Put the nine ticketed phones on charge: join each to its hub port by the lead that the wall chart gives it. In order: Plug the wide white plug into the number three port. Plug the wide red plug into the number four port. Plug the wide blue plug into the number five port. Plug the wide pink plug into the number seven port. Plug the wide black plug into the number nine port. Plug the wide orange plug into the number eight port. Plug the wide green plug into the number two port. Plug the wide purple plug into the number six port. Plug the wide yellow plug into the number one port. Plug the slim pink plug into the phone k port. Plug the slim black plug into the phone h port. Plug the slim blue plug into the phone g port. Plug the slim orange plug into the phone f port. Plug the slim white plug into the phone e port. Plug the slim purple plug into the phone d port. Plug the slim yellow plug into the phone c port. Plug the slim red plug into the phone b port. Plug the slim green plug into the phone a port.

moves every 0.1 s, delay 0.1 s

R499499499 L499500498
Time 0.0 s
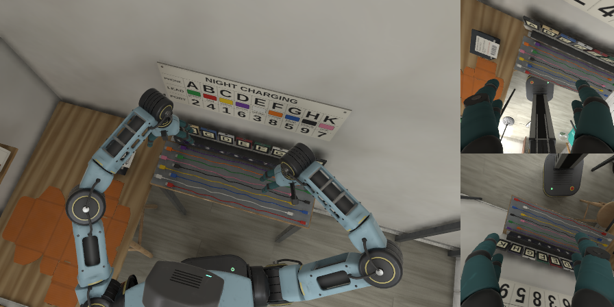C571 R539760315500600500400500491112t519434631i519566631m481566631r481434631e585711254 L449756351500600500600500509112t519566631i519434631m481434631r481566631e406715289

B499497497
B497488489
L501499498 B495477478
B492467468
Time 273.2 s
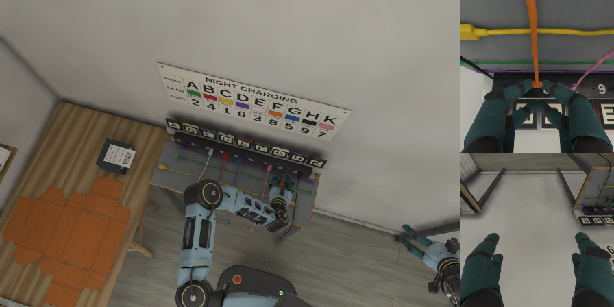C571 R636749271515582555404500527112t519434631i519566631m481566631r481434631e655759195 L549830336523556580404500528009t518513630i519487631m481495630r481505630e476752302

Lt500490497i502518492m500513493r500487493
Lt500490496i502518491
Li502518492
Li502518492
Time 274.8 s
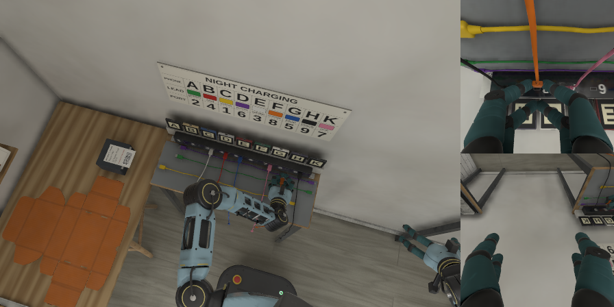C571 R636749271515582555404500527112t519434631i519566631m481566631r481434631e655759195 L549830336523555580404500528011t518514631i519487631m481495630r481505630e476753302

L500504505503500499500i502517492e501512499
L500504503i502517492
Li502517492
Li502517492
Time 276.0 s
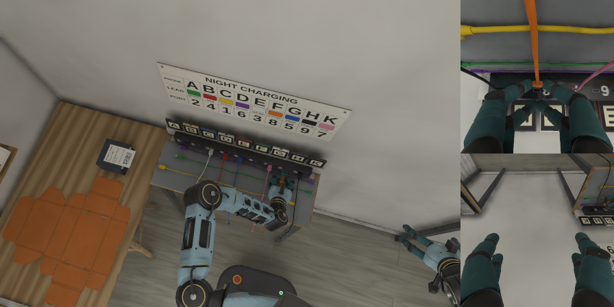C571 R636749271515582555404500527112t519434631i519566631m481566631r481434631e655759195 L549831338523553582404500528011t518514631i519487631m481495630r481505630e476756302

Li502517492
Li502517492
Li503517492
Li503517492
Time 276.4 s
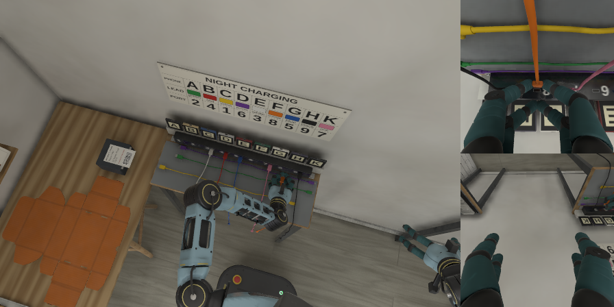C571 R636749271515582555404500527112t519434631i519566631m481566631r481434631e655759195 L549831338523553582404500528011t518514631i519487631m481495630r481505630e476756302

Li503517492
Li503517492
Li503517492
Li503517492
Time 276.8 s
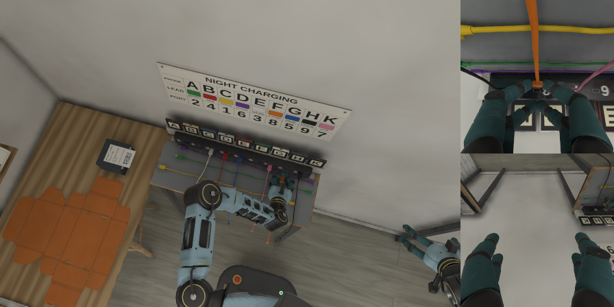C571 R636749271515582555404500527112t519434631i519566631m481566631r481434631e655759195 L549831338523553582404500528011t518514631i519487631m481495630r481505630e476756302

Li503517492
Li503517492
Li503517492
Li503517492
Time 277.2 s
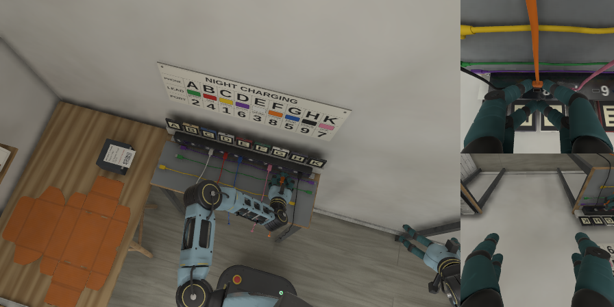C571 R636749271515582555404500527112t519434631i519566631m481566631r481434631e655759195 L549831338523553582404500528011t518514631i519487631m481495630r481505630e476756302

Li503517492
Li503517492
Li503517492
Li503517492
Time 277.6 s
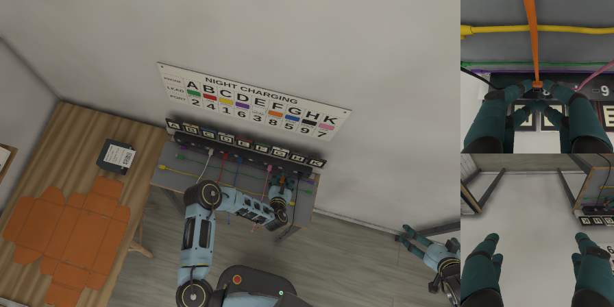C571 R636749271515582555404500527112t519434631i519566631m481566631r481434631e655759195 L549831338523553582404500528011t518514631i519487631m481495630r481505630e476756302

Li503517492
Lt500488495i503517492
Li503517492
Li503517492
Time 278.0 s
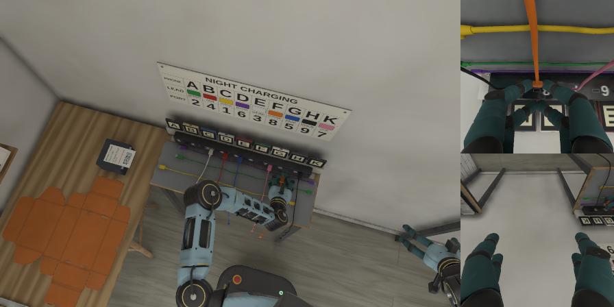C571 R636749271515582555404500527112t519434631i519566631m481566631r481434631e655759195 L549831338523553582404500528011t518513631i519487631m481495630r481505630e476756302

Li503517493
Li503517492
Li503517492
Lt500489496i503518492
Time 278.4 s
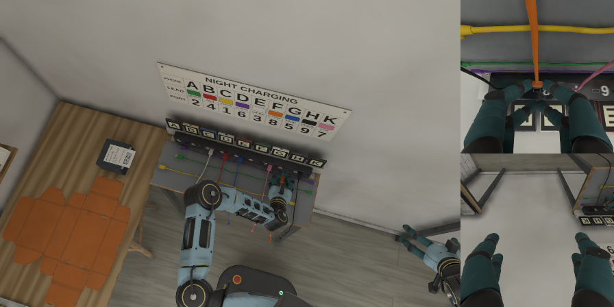C571 R636749271515582555404500527112t519434631i519566631m481566631r481434631e655759195 L549831338523553582404500528011t518513631i519487631m481495630r481505630e476756302

Li503518492
Li503517492
Li503517492
Li503517492
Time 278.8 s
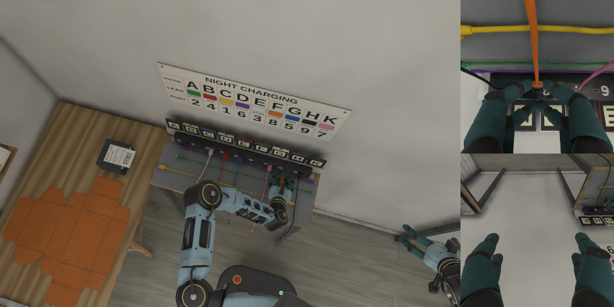C571 R636749271515582555404500527112t519434631i519566631m481566631r481434631e655759195 L549831338523553582404500528011t518513631i519487631m481495630r481505630e476756302

Li503517492
Li503517492
Li503517492
Li503517492
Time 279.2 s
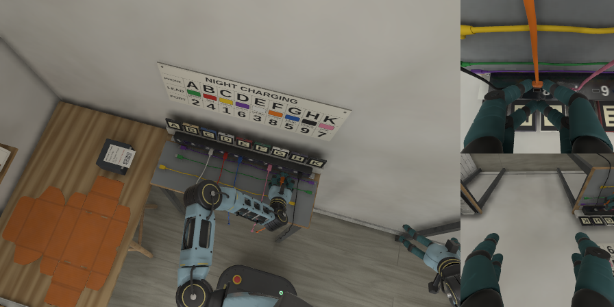C571 R636749271515582555404500527112t519434631i519566631m481566631r481434631e655759195 L549831338523553582404500528011t518513631i519487631m481495630r481505630e476756302

Li503517492
L499499500i503517492
L500498502501500500500i503517492
L500497504502500499500i503517492
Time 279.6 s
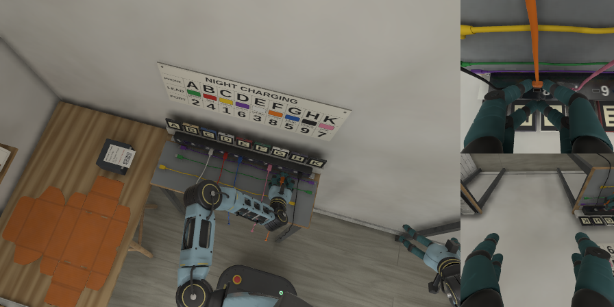C571 R636749271515582555404500527112t519434631i519566631m481566631r481434631e655759195 L549831338524553582404500528011t518513631i519487631m481495630r481505630e476756302

L502495507504501499500i503517492
L502494510505502498500i503517492e497507499
L502495510i503517492e495509499
L502496510503501499500i503517492e494509499
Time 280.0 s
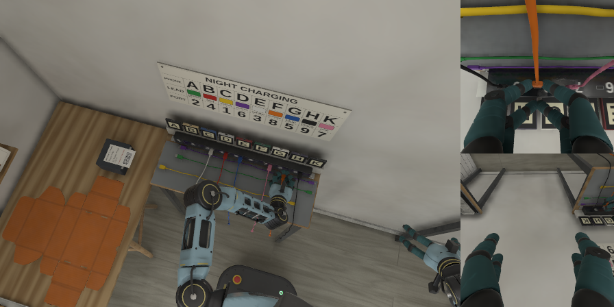C571 R636749271515582555404500527112t519434631i519566631m481566631r481434631e655759195 L550830340525550583404500528011t518513631i519487631m481495630r481505630e476756302

L501498508i503517492
L501498507i503517492
L501499505i503517492
Li503517492
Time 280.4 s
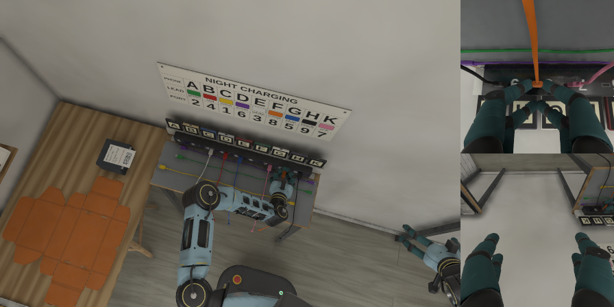C571 R636749271515582555404500527112t519434631i519566631m481566631r481434631e655759195 L551829343526548584404500529011t518513631i519487631m481495630r481505630e474758301

Lt500487494i503519491m500516491r500484491
Lt500485493i503522489m500519489r500481489
Lt500482491i503526486m500522486r500478486
Lt500481490i503529483m500525483r500475483
